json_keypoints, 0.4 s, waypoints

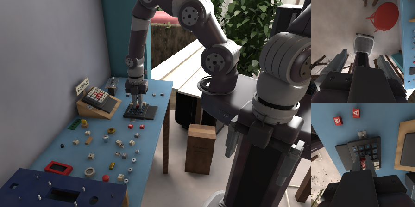R 135 -531 47, 0 1 -100, 54 -84 -1, 17. L 331 56 250, 0 0 -100, 0 -100 0, 94. Base. Camera 690 123 585, -61 -59 -53, -69 72 -1
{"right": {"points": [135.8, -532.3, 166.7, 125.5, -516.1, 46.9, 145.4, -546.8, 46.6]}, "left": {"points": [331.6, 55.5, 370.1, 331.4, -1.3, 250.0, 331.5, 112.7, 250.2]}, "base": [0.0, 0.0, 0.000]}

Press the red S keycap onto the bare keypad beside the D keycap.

{"right": {"points": [135.2, -531.8, 150.0, 127.8, -519.9, 30.1, 142.3, -542.4, 29.9]}, "left": {"points": [331.5, 55.8, 370.1, 331.3, -0.8, 249.9, 331.3, 113.2, 250.3]}}
